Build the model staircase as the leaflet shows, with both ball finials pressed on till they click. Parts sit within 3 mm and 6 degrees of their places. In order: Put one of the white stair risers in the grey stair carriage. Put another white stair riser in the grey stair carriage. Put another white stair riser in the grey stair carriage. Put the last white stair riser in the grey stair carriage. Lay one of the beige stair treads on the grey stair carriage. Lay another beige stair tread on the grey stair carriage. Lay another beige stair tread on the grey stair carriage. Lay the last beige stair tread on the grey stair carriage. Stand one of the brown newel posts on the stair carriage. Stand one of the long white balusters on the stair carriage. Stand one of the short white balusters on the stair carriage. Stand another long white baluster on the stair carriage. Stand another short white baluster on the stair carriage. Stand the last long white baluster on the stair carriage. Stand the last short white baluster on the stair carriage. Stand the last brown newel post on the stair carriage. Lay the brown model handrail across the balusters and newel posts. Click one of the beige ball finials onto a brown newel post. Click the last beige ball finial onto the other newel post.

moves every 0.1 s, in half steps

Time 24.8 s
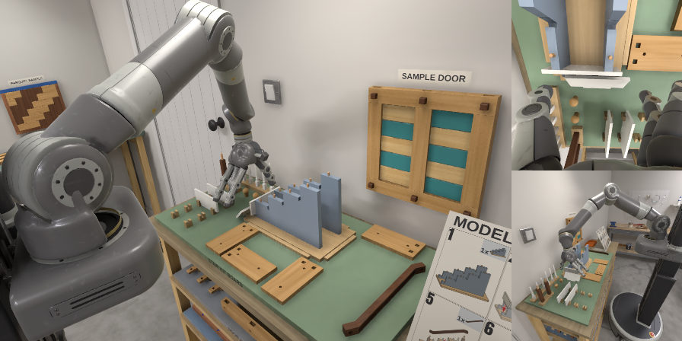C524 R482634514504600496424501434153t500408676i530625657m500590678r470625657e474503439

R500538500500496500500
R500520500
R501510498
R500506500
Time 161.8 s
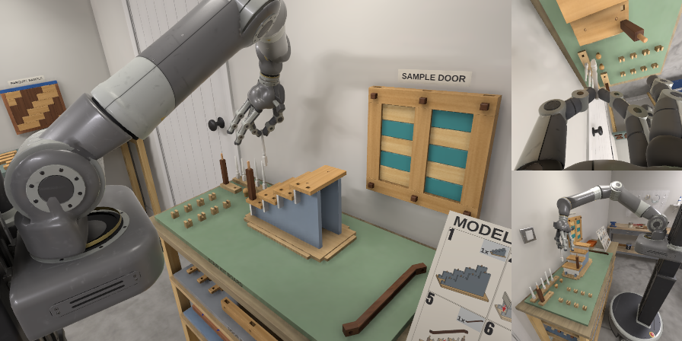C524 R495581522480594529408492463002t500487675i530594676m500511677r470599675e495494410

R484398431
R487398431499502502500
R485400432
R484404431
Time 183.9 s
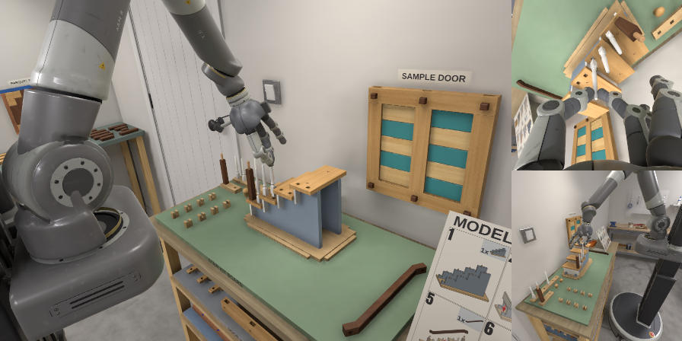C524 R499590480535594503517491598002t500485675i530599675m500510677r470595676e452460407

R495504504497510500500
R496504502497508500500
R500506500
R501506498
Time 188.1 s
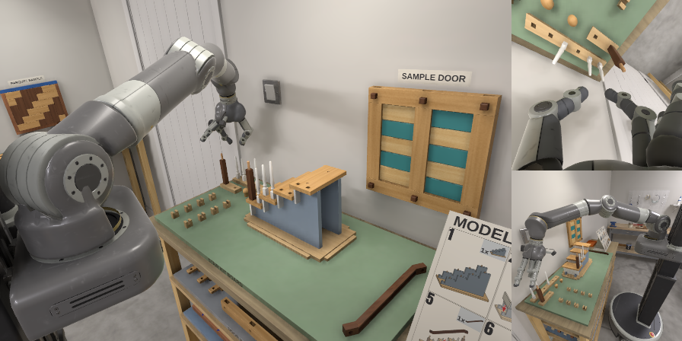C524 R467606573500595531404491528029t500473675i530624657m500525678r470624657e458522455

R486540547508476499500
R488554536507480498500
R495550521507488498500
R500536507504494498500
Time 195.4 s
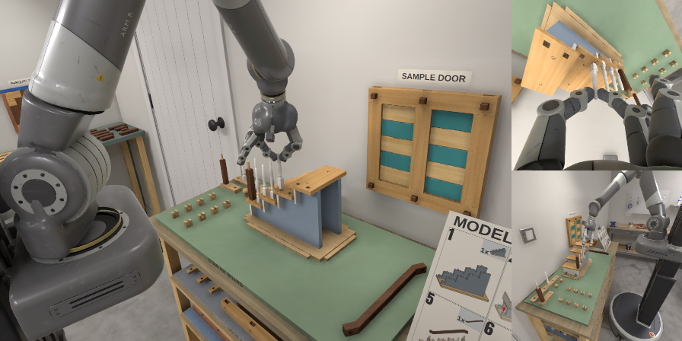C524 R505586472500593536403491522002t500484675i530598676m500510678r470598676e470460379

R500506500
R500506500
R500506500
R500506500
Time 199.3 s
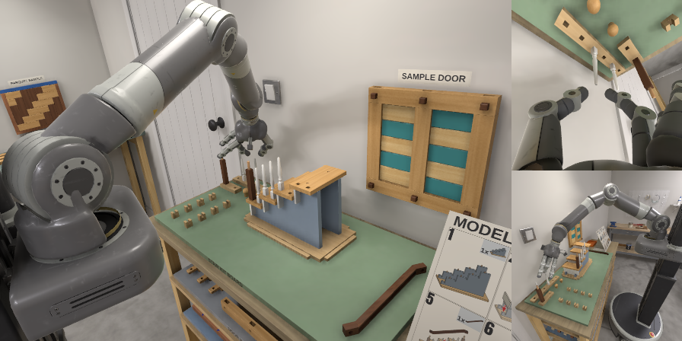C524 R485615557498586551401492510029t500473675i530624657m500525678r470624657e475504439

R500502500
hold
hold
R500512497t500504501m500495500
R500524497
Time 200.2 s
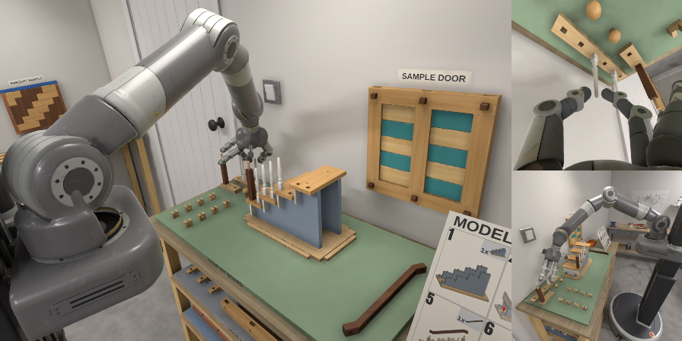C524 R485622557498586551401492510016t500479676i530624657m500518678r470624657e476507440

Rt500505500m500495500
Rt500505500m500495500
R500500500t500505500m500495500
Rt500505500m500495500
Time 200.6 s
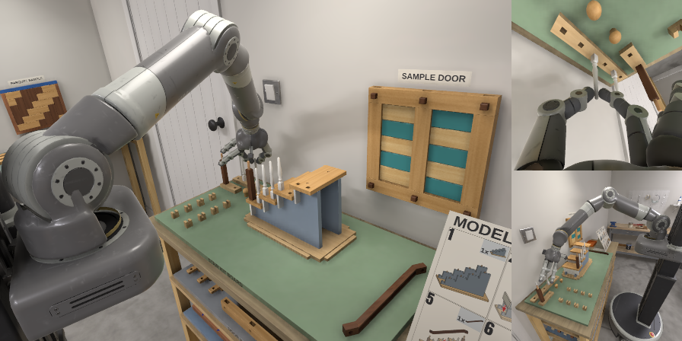C524 R485623557498586551401492510006t500484676i530624657m500513678r470624657e476508441

Rt500502499m500496498
Rt500506497i500496504m500490495r500496504
Rt500510495i500493506m500484492r500493506
Rt500511495i500493506m500483492r500493506
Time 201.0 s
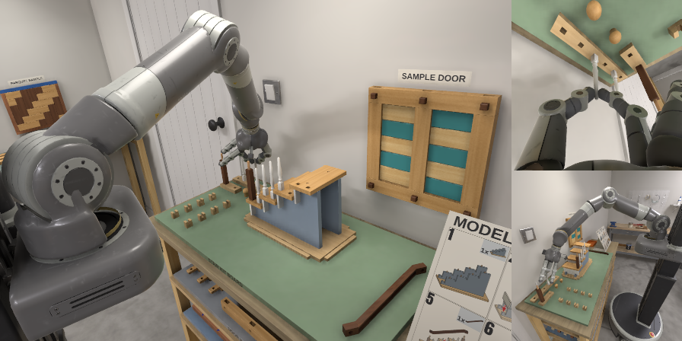C524 R485623557498586551401492510003t500486676i530621660m500511678r470622660e475508441

Rt500511495i500492506m500483492r500492506
Ri500492506r500492506
R501498498i500492506r500492506
R501486498i500492505r500492505
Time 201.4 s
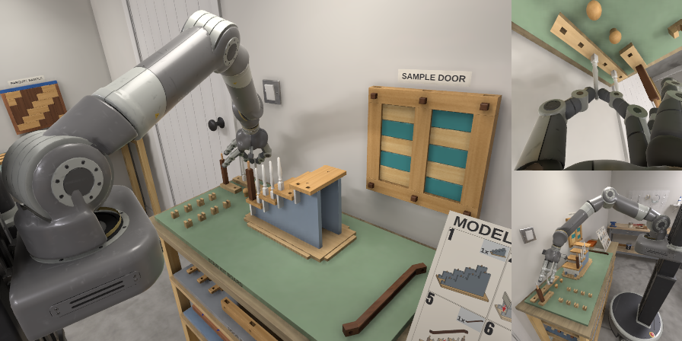C524 R485623557498586551401492510002t500486675i530612667m500511678r470612667e476508440

R500472497500502500500i500492505r500492505e487476498
R500452493497508500500i500493504r500493504e479462495
R502436484495514504500i500493504r500493504e475448487
R506428458492524504500e465424477
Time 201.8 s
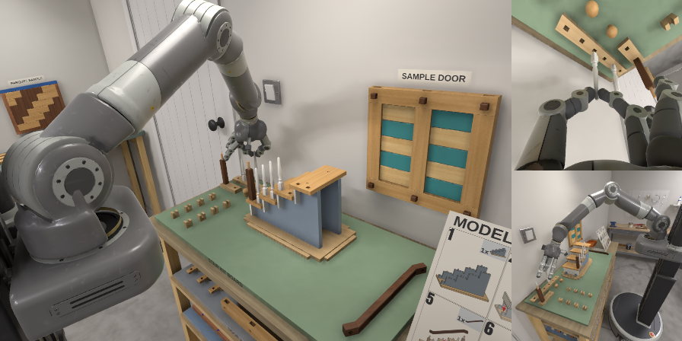C524 R486613555500587549402491516002t500486675i530603673m500511678r470603673e472500438

R512422429489534505500i500495502r500495502
R517420413489540505500
R519424407489542505500i500497501r500497501
R520426405489544502500i500496502r500496502
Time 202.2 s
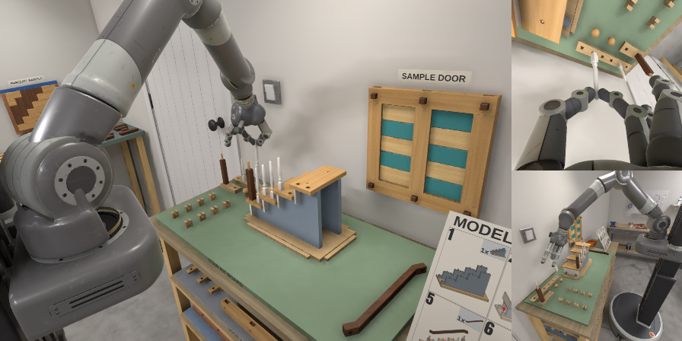C524 R489596537510590542411490544002t500486675i530598675m500511678r470598675e461479428

R522426407489544502500
R519424407492542501500
R520424405493542500500
R520424405493544500500
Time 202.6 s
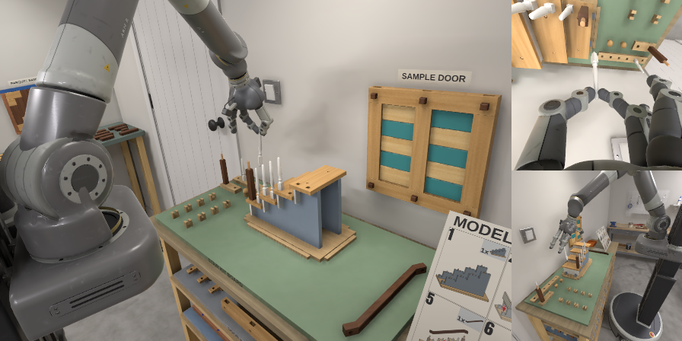C524 R494579516522592532430492571002t500486675i530594677m500511678r470594677e448463416

R519424407494544498500
R519426407495544496500
R520426405496544495500
R522424407496544495500
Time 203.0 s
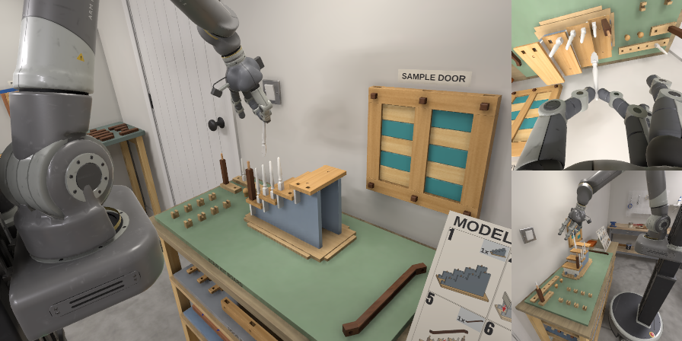C524 R498562495533592521457494590002t500486675i530594677m500511678r470594677e437453401

R522426407499544494500
R522430407500542493500
R523436405499542492500
R522456412499538492500
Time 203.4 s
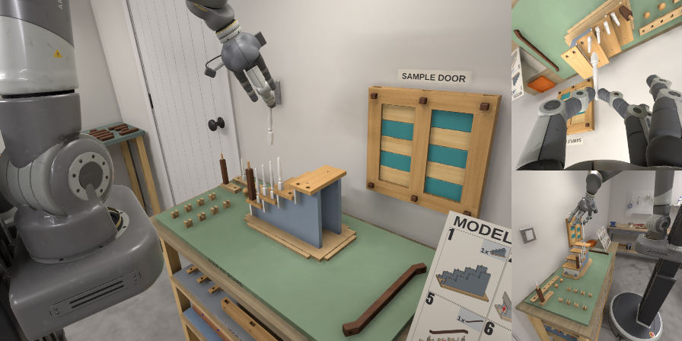C524 R503546474542590510488494599002t500486675i530594677m500511678r470594677e430448385

R523486428500532493500
R523528455500528493500
R520564480502524491500
R515594503500518493500
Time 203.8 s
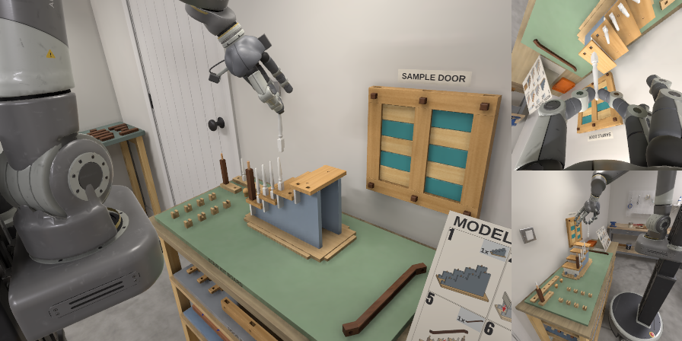C524 R508551463549587502510492599002t500486675i530594677m500511678r470594677e430448384

R511610518501512496500
R510604520501506498500
R507588515
R502564507
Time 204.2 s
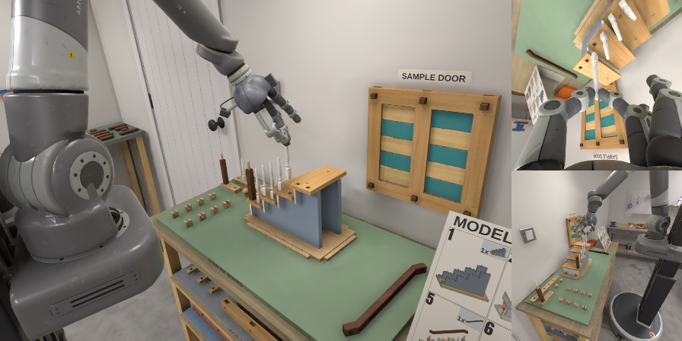C524 R511573466550586499516492598002t500486675i530594677m500511678r470594677e436453400

R500540503
R499522502
R500512500
R500506500
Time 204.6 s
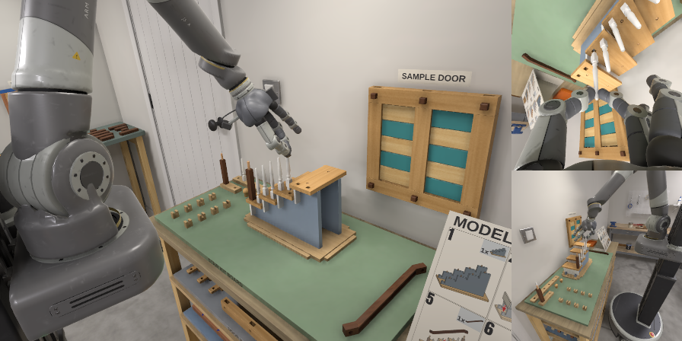C524 R511579467550586499515492598002t500486675i530594677m500511678r470594677e437454404

hold
hold
hold
R500502500
R498508499498500499500
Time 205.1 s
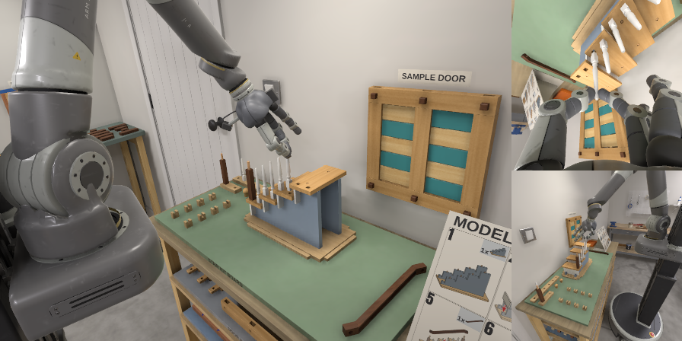C524 R511580467550586500515492598002t500486675i530594677m500511678r470594677e437454404

R498510499
R500508500
R500506500
R500506500
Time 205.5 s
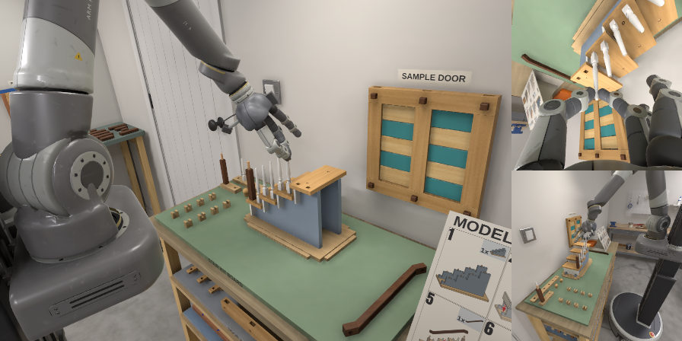C524 R510582467551586499515492599002t500486675i530594677m500511678r470594677e437455405

R500506500
R500506500
R500506500
R500506500
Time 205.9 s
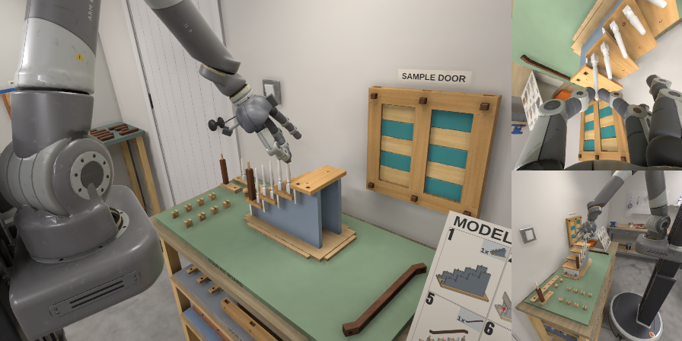C524 R510584467551586499515492599002t500486675i530594677m500511678r470594677e438456406

R500506500
R500508500
R501508498
hold
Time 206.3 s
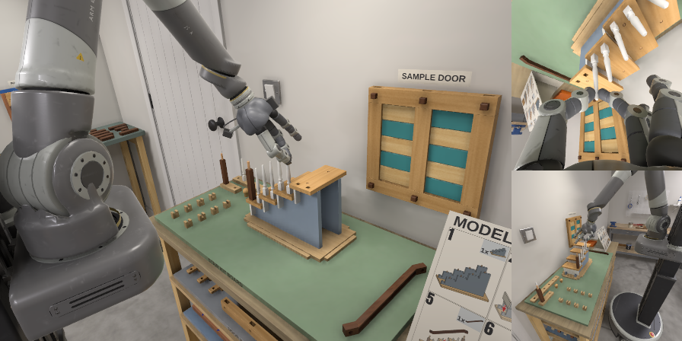C524 R510585467551586499515492599002t500486675i530594677m500511677r470594677e438456407

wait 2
R500502500t500505498m500491497
R500500500t500499500m500499500
Rt500499500m500501500
R500498500t500498500m500503500
R498484499t500497500m500504500
R500464500t500492500i500509496m500509500r500509496
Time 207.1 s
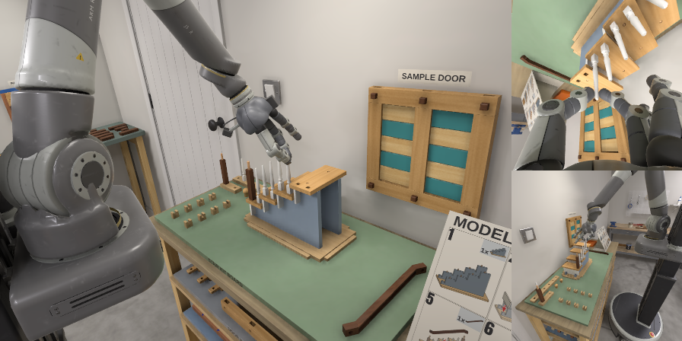C524 R510583467551586499515492599008t500483676i530594677m500514678r470594677e438456406

R499438504501498498500t500490500i500517491m500511500r500517491
R495422514500496500500i500517490r500517490
R486430532499494502500i500515490r500515490
R480452555499492502500t500497500i500513490r500513490
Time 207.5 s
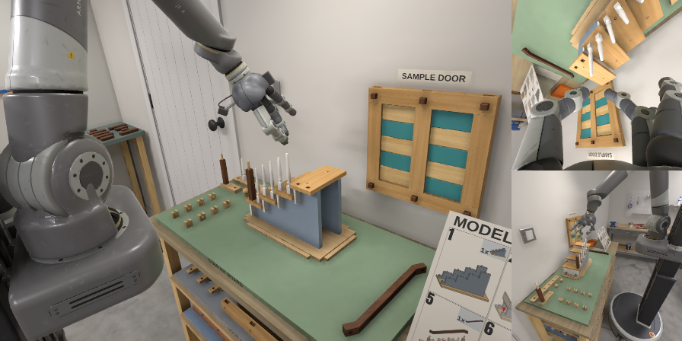C524 R509568470551586501512492599027t500474676i530612667m500525678r470612667e435452399

R472490579499488502500i500512491r500512491
R466522594500486500500
R464542600500486500500
R461550600500484500500i500502498r500502498
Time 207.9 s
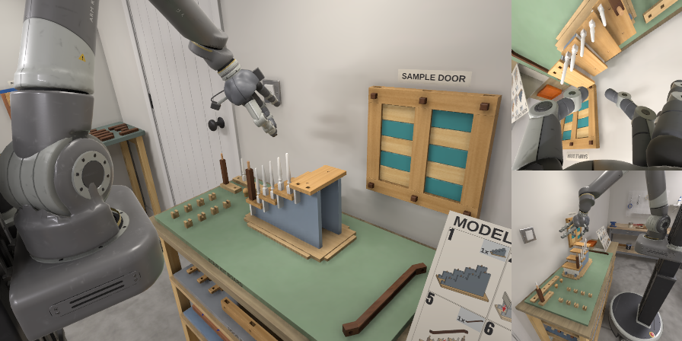C524 R502571490550587505502493600029t500473676i530624658m500525678r470624658e436457410

R461554600502484501500e500542574
R463554602502484501500e498546573
R463554602502482501500e501550570
R464554600503482500500
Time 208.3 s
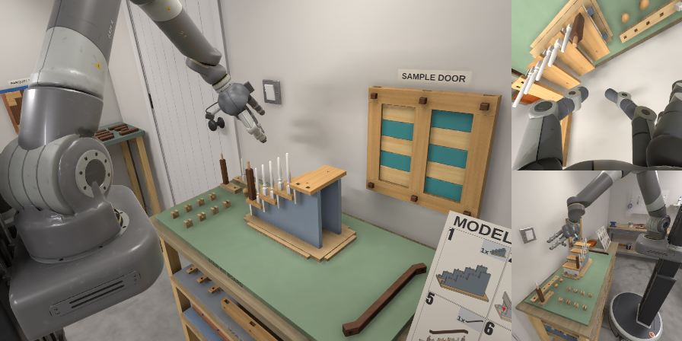C524 R493583513548587511490493599029t500473676i530625657m500525678r470625657e437468427

R464554600503484500500
R461554600503484500500
R463554602503482500500
R461552603503482500500
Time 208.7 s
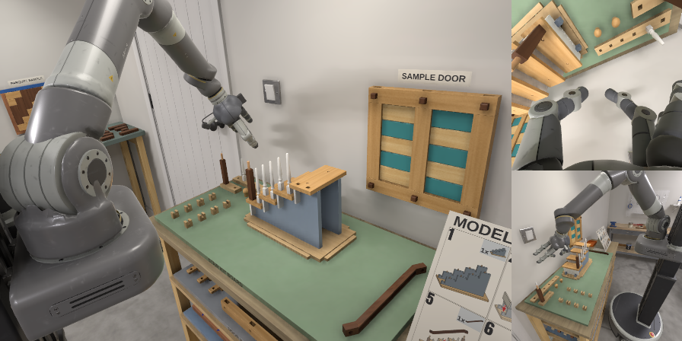C524 R484595536546587517478493597029t500473676i530625657m500525678r470625657e436482442

R463552602503482500500
R464554600503482500500
R463554602504484498500
R464552600504484498500
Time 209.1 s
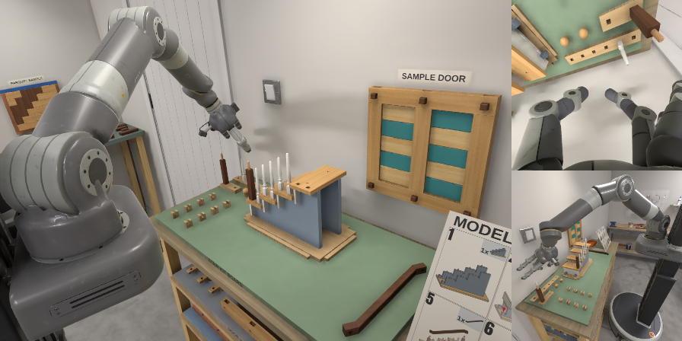C524 R476607558544587522467493594029t500473676i530625657m500525678r470625657e435503455

R470548587504486498500
R479542569504490498500
R487536538503492500500
R495530514
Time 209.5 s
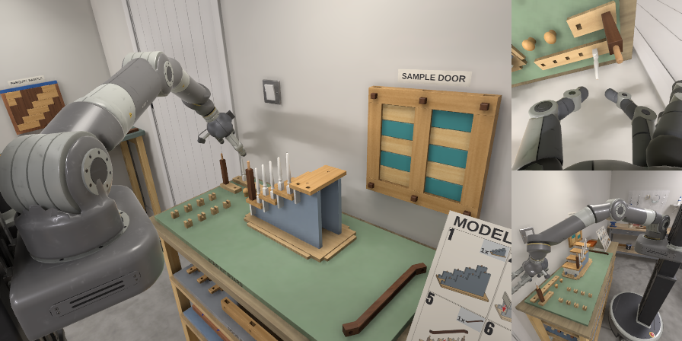C524 R470617573543587526460493591029t500473676i530625657m500525678r470625657e433524462

R503518502
R503512500
hold
R500502500
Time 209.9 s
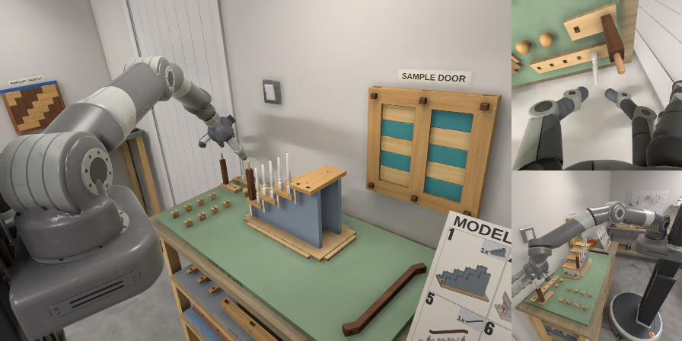C524 R470620573543586527459492591029t500473676i530625657m500525678r470625657e433526462

hold
hold
R501510498t500505500m500495500
R500522500
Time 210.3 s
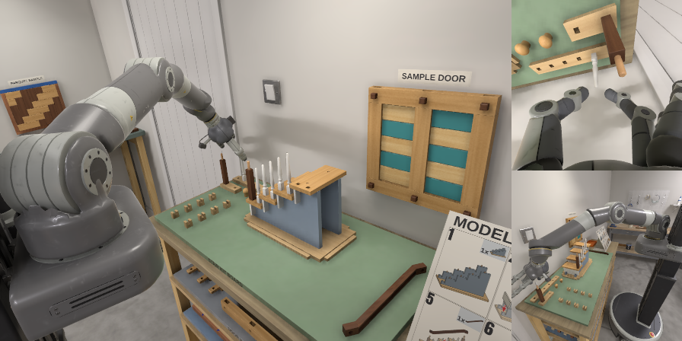C524 R470622573543586527459492591025t500475676i530625657m500523678r470625657e433526462

R502528501m500495500
R500526500t500504500m500495500
R500518500t500504500m500495500
R500510500t500504500m500495500
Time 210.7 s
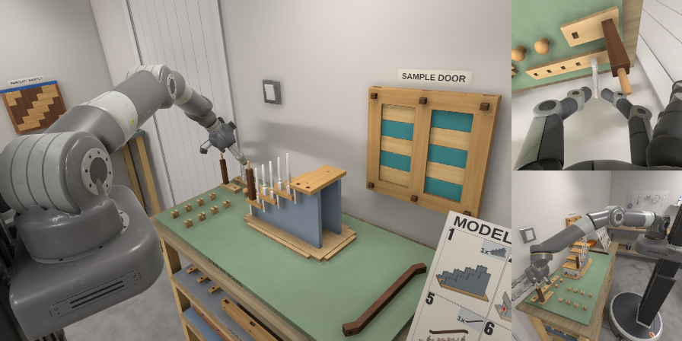C524 R470627574543586527459492591015t500480676i530625657m500517678r470625657e433531463

Rt500504500m500495500
R500502500t500504500m500495500
R500500500t500504500m500495500
Rt500504500m500495500
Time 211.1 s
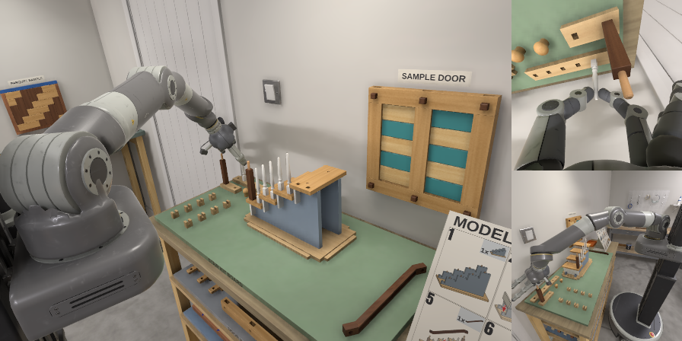C524 R470628574543586527459492591005t500484676i530625657m500512679r470625657e433531463

Rt500504500m500498500
Rt500503499i500498501m500494497r500498501
Rt500507497i500493506m500487494r500493506
Rt500510495i500493506m500482491r500493506
Ri500492506r500492506
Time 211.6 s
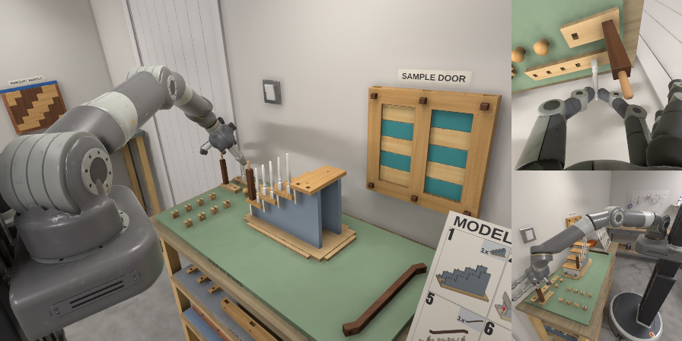C524 R470628574543586527459492591002t500485676i530620661m500510678r470620661e433531463

Rt500511495i500492506m500482492r500492506
R501498498i500492506r500492506
R501488498t500510496i500492505r500492505
R501474498i500492505r500492505
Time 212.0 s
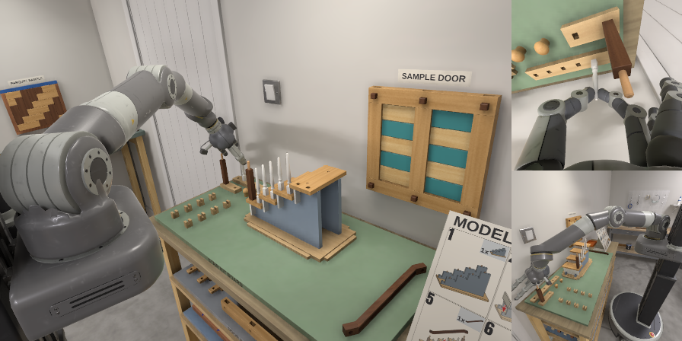C524 R470627574543586527459492591002t500485675i530610668m500510678r470610668e433530463

R500456497i500492505r500492505
R502442494497496500500i500492505r500492505
R507420483496488502500i500492504r500492504
R512406467495480504500
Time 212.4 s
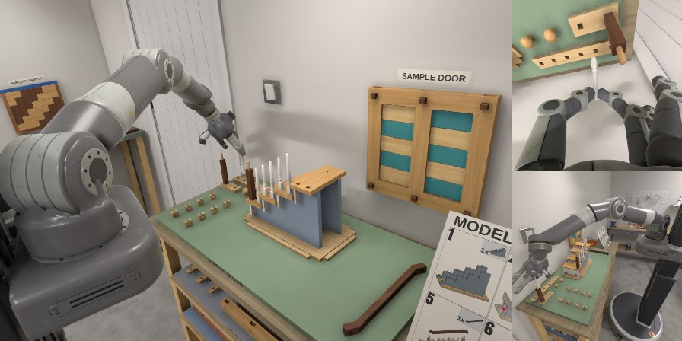C524 R471614572541587528455493589002t500485675i530600674m500510678r470600674e434518460

R518404449494474505500i500495502r500495502
R524416433492472504500
R530430418492470504500
R535440404492468507500
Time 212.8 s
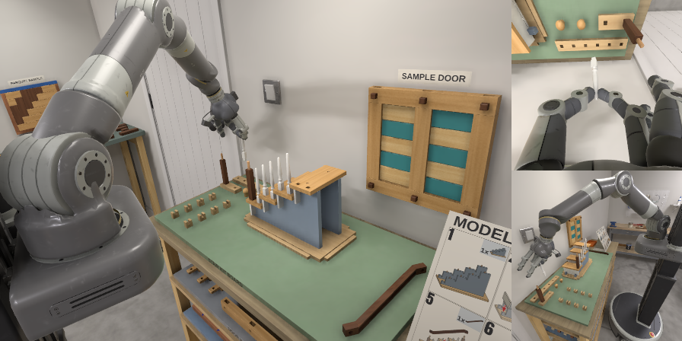C524 R476595558532589532437495577002t500485675i530596676m500510678r470596676e443491447

R539446397494468505500
R539448397494468505500
R536450400494468505500
R538450401495468504500
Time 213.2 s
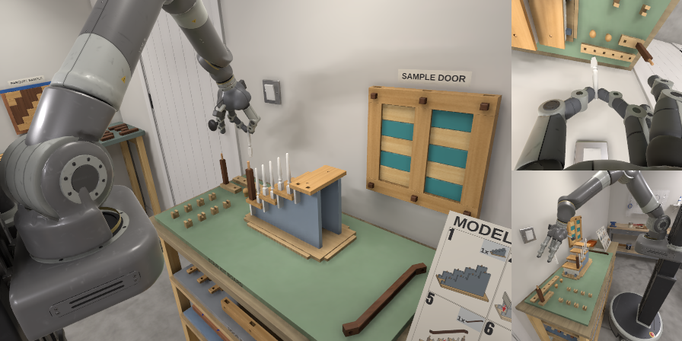C524 R484583536521591536420495559002t500485675i530596676m500510678r470596676e455473425

R535454404496470505500
R534456410496470505500
R533458415498472503500
R532460419499474504500
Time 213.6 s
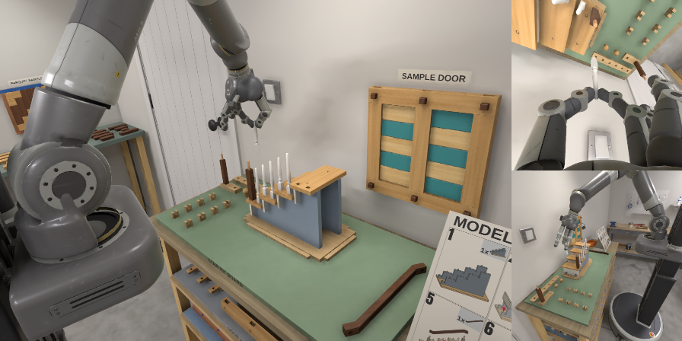C524 R491573515511592538408495539002t500485675i530596676m500510678r470596676e462463404

R531460421499474504500
R530462423500474503500
R528462424500474503500
R528462424500474503500
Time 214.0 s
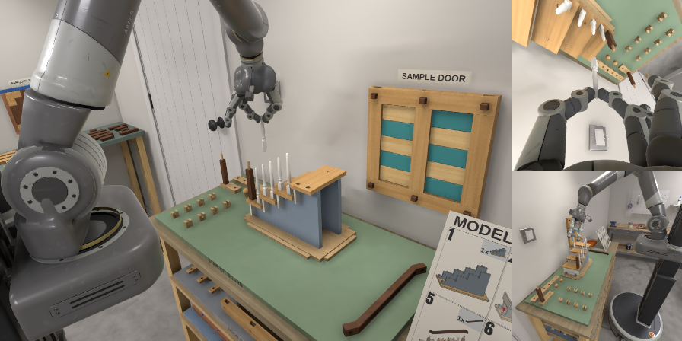C524 R497565498502592540402493520002t500485675i530596676m500510678r470596676e465458387

R531462424502474504500
R531462424502474504500
R532460422503474502500
R532458419505474504500
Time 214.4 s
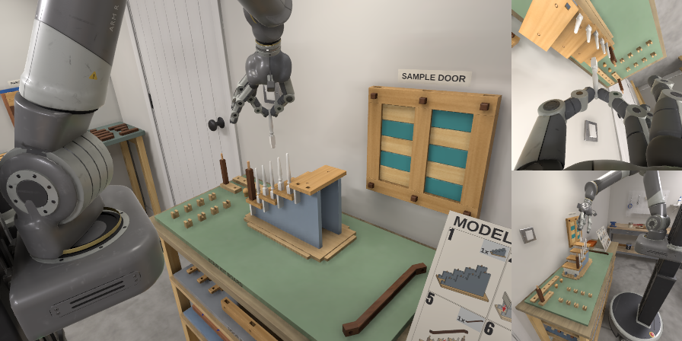C524 R504556481493591541400492500002t500485675i530596676m500510678r470596676e464456372

R532460416505474504500
R537464413506472502500
R539472410506472502500
R538494424506474505500e539528434
